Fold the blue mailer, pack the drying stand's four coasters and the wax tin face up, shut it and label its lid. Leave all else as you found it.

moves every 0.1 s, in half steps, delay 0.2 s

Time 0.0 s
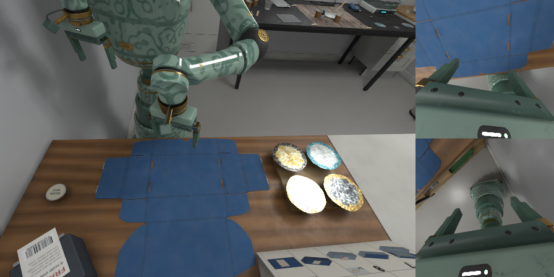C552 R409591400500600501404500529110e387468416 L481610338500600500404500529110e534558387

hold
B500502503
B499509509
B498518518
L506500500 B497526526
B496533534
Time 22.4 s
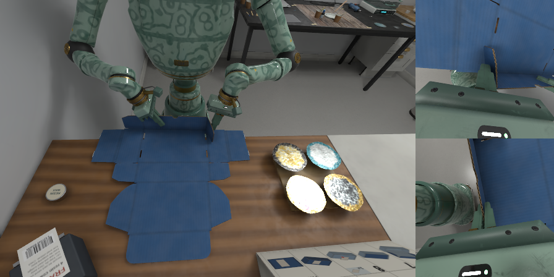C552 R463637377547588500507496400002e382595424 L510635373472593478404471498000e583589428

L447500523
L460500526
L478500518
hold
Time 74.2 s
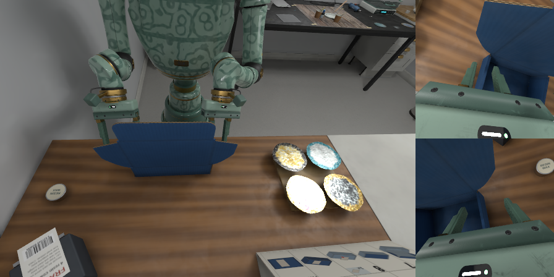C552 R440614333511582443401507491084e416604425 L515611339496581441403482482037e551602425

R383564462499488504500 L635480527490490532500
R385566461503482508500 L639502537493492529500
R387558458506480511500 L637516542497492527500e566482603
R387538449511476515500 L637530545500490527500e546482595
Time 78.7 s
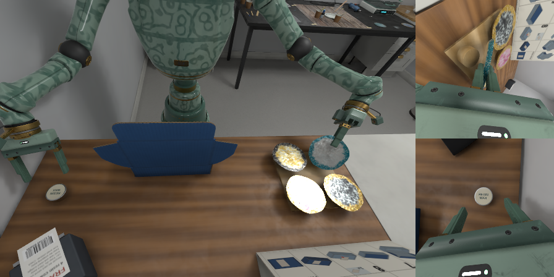C552 R390631313516586452406499466084e386590411 L617622348461569438463427442008e596581441

hold
L484472499497504506507
L459422492491512513500
L433388491487518518500
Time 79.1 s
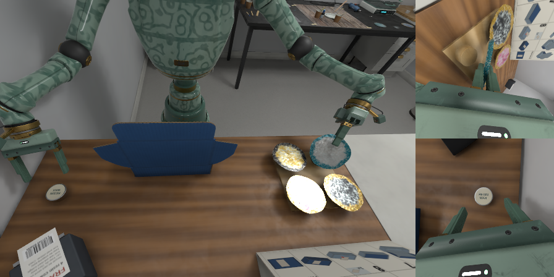C552 R390631313516586452406499466084e386590411 L617620348462569439463428442007e597580441

L416382492487522521500e510488504
L402390495486524522507
L392402500485524519500
L380420505485524516500
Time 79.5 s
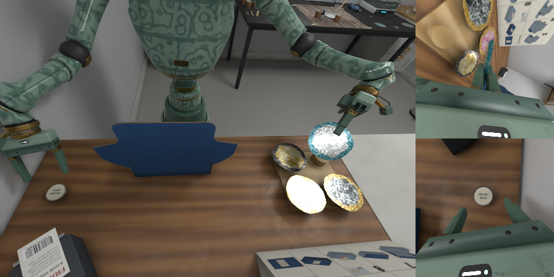C552 R390631313516586452406499466084e386590411 L605601346448560439465420451008e599578442

L369438511484524515500e482522502
L362458513485524511500e472534499
L358476515488524508500e466538496
L356496516490524505500e460540494
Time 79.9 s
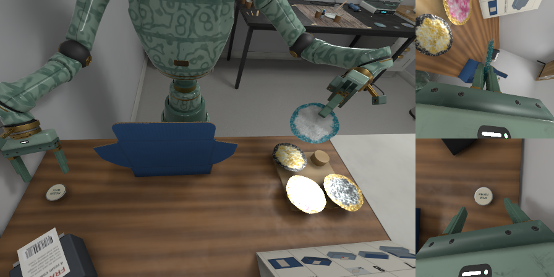C552 R390631313516586452406499466084e386590411 L581584346433547443468412465008e598580444

L358510517490522502500e454542491
L359522516493520499500e450542490
L361532514494520497500e445542486
L363542511495518493500e441540482
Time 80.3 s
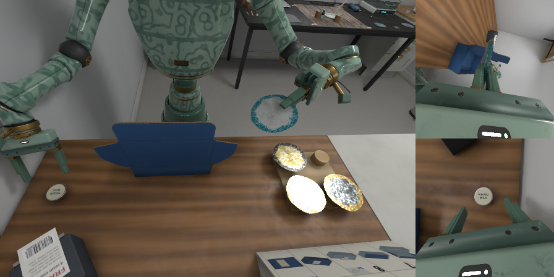C552 R390631313516586452406499466084e386590411 L551582349423541452465409477008e590588442

L367552510498518490500e438538479
L367556507499516489500e433534472
L371560503501516487500e429530468
L375564498503516484500e426524463
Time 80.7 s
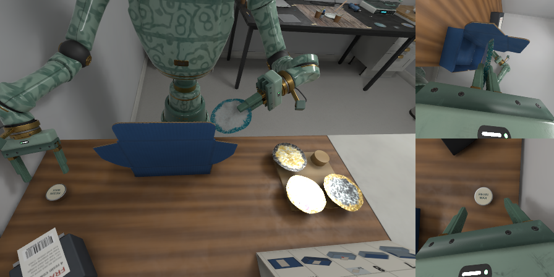C552 R390631313516586452406499466084e386590411 L527590351419543460460410484008e578596439

L378568492505516483500e424518456
L380570486507514480500e419512449
L383572481509514478500e418502442
L387572473510514477500e413490432
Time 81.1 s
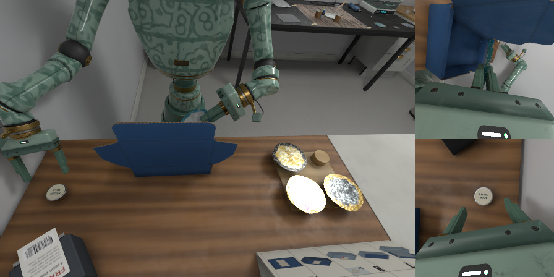C552 R390631313516586452406499466084e386590411 L497605351420553472448415488008e563601431

L392572465513514474500e408478423
L418560469510510477500
L458542484
L499532499500500494500
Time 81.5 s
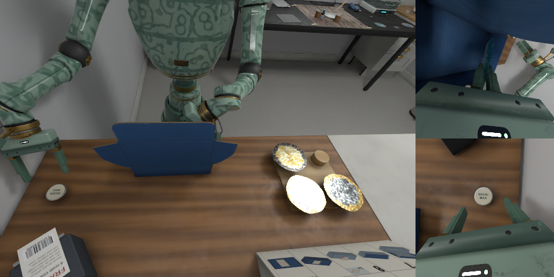C552 R390631313516586452406499466084e386590411 L474620345428567485434426488008e545599417

L524532506500500494500
L532534507501500493500
L533540505502500491500
L532546507502500489507
